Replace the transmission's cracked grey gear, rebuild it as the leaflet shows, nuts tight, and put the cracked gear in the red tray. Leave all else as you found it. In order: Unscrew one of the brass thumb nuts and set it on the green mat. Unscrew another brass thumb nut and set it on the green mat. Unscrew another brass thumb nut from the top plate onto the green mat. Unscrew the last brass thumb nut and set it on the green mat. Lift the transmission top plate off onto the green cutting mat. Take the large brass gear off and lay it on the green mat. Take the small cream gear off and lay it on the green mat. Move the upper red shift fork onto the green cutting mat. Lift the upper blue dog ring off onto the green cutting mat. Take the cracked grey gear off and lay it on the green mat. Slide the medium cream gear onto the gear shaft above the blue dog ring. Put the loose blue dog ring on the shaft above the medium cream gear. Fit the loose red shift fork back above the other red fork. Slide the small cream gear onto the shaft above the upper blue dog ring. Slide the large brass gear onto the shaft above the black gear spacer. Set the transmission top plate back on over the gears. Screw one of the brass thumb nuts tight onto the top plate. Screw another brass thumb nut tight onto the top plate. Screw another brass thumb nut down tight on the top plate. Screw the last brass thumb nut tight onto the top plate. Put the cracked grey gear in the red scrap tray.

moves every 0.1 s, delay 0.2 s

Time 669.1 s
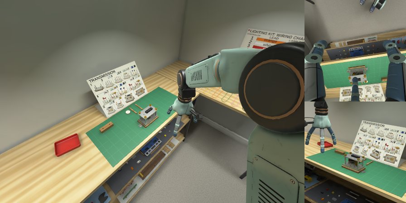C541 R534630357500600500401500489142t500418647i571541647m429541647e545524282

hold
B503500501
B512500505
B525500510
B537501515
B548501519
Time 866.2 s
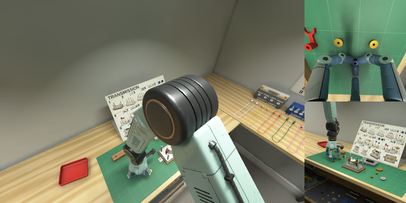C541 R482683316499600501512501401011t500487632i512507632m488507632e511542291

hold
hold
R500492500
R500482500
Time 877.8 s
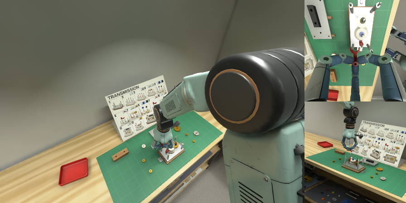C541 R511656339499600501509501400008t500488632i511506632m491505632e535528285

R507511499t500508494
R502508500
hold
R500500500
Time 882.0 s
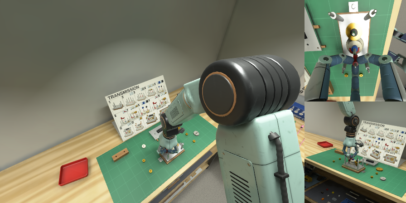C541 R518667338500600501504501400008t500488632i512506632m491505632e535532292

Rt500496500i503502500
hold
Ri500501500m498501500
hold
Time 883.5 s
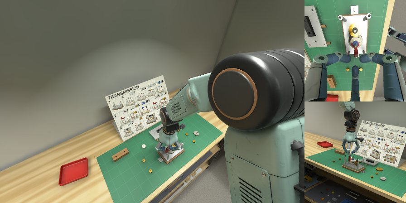C541 R517659339500600501504501400025t500480632i518510632m482510633e537528287

R468499514
R464503516
R464508516
R465517516
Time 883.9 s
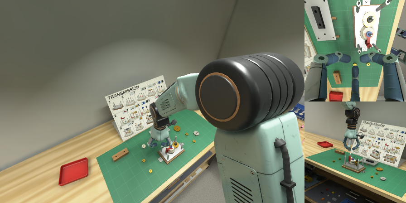C541 R506657344500600501504501400025t500480632i518510632m482510633e532530289

R466525515
R471529513
R479529509
R488526505
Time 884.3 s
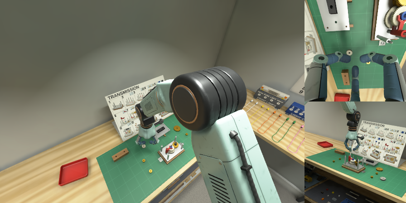C541 R491666350500600500505500400025t500480632i518510632m482510633e523540296

R495522502
R499514501
hold
hold
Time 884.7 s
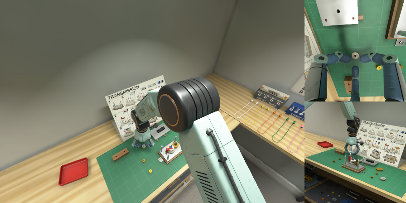C541 R486676352500600500505500400025t500480632i518510632m482510633e518549302

hold
hold
R500507499
R500515499
R500516499
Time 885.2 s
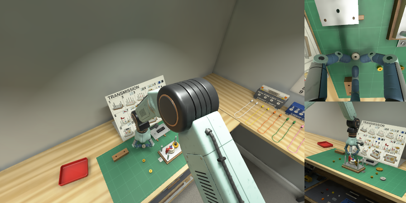C541 R486676352500600501504501400025t500480632i518510632m482510633e518549302

R500514500
R500508500
hold
Rt500505501i496498501m504498501
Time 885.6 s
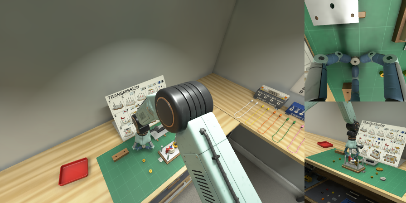C541 R486682352500600501504501400025t500480632i518510632m482510633e516553304

hold
hold
Rt500499500i499500500m500499500
Rt500502498i496497497m504497497
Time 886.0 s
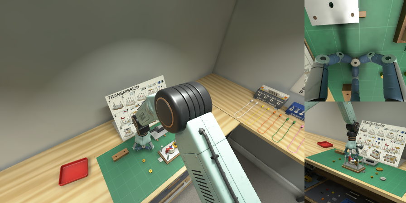C541 R486683352499600501504501400019t500483633i516509633m484509633e516553305

Rt500506496i491495494m509495494
Rt500509495i489493492m512494492
Rt500508495i490494493m511495493
hold
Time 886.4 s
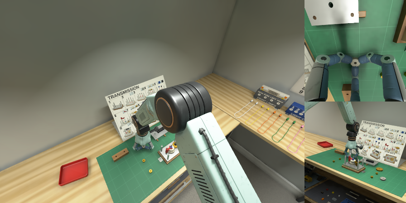C541 R486683352500600501504501400017t500484632i514508632m486508632e516553305

hold
R500491500t500507496
R500481500500501500500
R501472500500504500500
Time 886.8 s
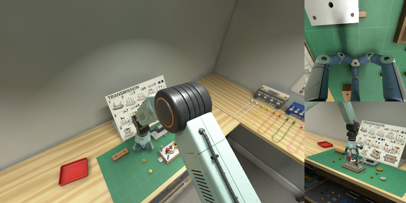C541 R486683352500600501504501400016t500485632i514508631m486508631e516554305

R504469499499507500500
R511467497499508500500
R518469495500508500500
R527471494500509500500
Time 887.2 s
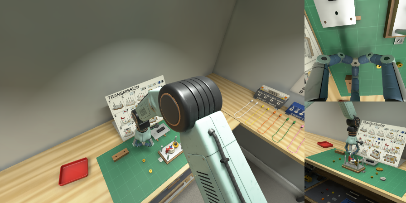C541 R487672352499600501499501400016t500485632i514508632m486508632e519547301

R534475492500509500500
R541482490499508500500
R545488489499508500500
R545494490500508499500
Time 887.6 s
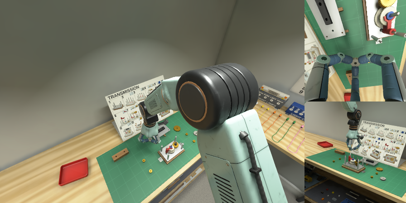C541 R498660349499600501486501401016t500485632i514508632m486508632e527536294

R541498490500508499500
R534501491499508499500
R526504494499508500500
R516509496
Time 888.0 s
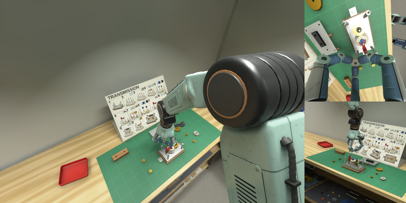C541 R517657345499600501474501404016t500485632i514508632m486508632e537530289

R508510498500502499500
R503507499
R500503500
hold
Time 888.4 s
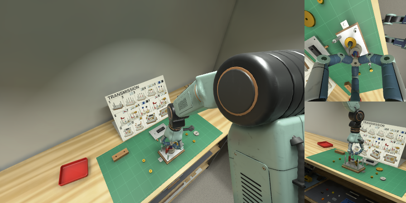C541 R525660342499600501466500406016t500485632i514508632m486508632e540529289

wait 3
R500501501
R500504501
R500505500
R500505500
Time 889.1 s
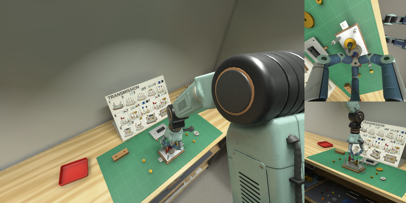C541 R525660343500600501466500406016t500485632i514508632m486508632e539530290

R500506500
R500506500
R500505500
R500505500
